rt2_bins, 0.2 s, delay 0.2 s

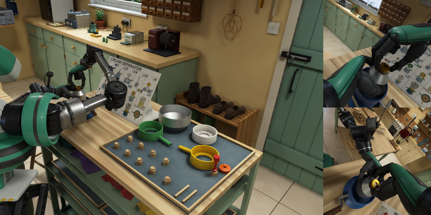R 557 -199 169, -1 -1 -100, 23 97 -1, 31, tips 15 24 124, 24 69 125, 6 69 125, -10 40 62, -21 39 57. L 556 -201 118, 8 -89 -45, -100 -9 0, 62, tips 16 -9 124, 24 -86 125, 6 -87 125, -11 -43 56, -22 -42 51. Base. Camera -788 -567 738, 89 -6 -45, -4 -100 5

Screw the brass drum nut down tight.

0 128 128 128 129 129 148 203 129 136 127 127 127 128 128 127 127 128 128 127 128 128 127 128 128 128 128 128 128 129 128 128 128 128 128 128 128 128 128 128 128 128 128 128 128 128 128 128
